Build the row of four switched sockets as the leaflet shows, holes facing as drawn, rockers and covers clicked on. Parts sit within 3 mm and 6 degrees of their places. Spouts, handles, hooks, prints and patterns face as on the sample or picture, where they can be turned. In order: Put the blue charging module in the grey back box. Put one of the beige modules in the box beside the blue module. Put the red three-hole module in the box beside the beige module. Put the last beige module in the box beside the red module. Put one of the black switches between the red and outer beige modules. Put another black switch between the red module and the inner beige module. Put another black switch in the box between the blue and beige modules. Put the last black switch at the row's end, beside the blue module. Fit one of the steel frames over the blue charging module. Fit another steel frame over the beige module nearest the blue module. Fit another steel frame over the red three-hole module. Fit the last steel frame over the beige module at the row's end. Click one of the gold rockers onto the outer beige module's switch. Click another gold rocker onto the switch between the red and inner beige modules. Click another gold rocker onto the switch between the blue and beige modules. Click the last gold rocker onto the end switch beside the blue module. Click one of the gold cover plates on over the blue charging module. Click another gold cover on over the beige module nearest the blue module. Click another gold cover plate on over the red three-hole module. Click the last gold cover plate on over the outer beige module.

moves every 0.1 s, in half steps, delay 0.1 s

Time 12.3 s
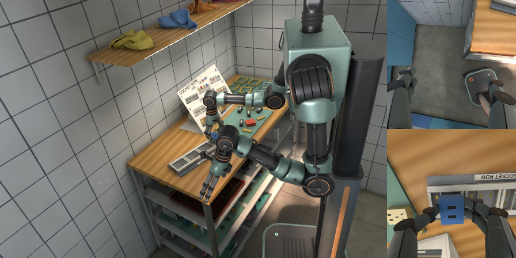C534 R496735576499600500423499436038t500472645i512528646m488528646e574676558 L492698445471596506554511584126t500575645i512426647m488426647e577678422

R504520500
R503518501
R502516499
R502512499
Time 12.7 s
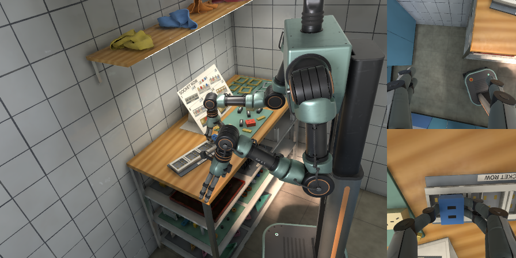C534 R496740576500600500423500436038t500472645i512528646m488528646e574676558 L492698445471596506554511584126t500575645i512426647m488426647e577678422

R502506499
hold
hold
hold
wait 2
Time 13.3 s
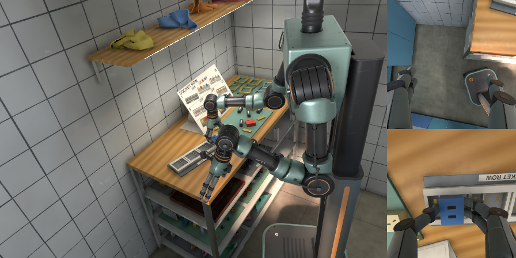C534 R496741576499600500423499436038t500472645i512528646m488528646e574676558 L492698445471596506554511584126t500575645i512426647m488426647e577678422

R503500501
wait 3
Rt500509498i500492498m500492498
Rt500499500i500499500m500499500
Rt500498500i500501500m500501500
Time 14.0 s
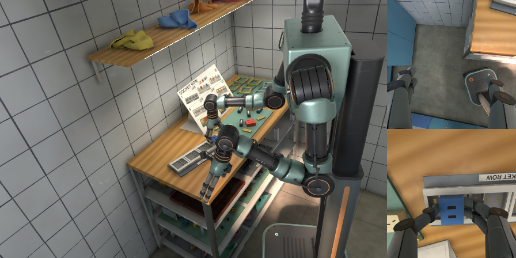C534 R496741576499600500423499436039t500472645i512528646m488528646e574676558 L492698445471596506554511584126t500575645i512426647m488426647e577678422

Rt500498500i500503500m500503500
Rt500497500i500504500m500504500
Rt500495500i500505500m500505500
hold
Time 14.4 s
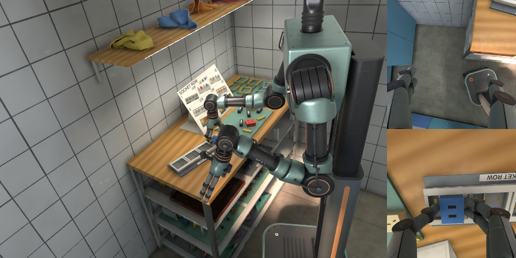C534 R496741576499600500423499436045t500469645i512532646m488531646e574676558 L492698445471596506554511584126t500575645i512426647m488426647e577678422

Ri500502500m500502500
hold
hold
R502490499
R503476501
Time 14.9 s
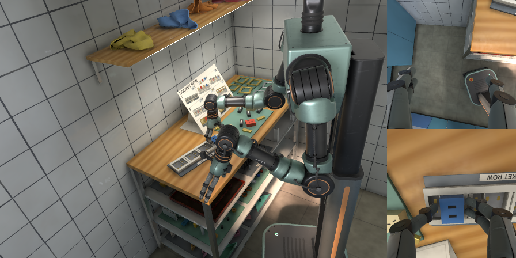C534 R496741576500600500423500436052t500465645i512534646m488534646e574676558 L492698445471596506554511584126t500575645i512426647m488426647e577678422

R512460514
R530450538
R550456560500496500500
R563472576500490500500
